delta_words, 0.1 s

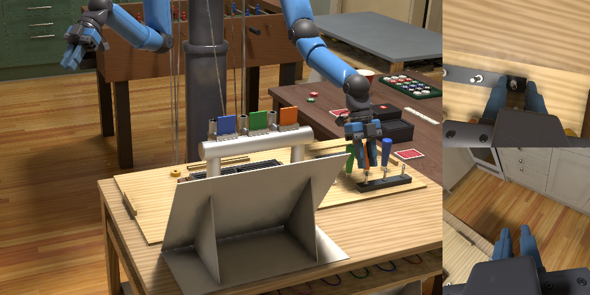R -442 497 1684, -33 64 -69, -90 0 44, 16. L 428 744 1549, 15 91 -39, -93 0 -37, 28. Base. Camera 838, 0 41 91, 100 -1 0

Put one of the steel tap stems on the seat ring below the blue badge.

R right 0 L right 1 down 1 tipaway 0 B500500500
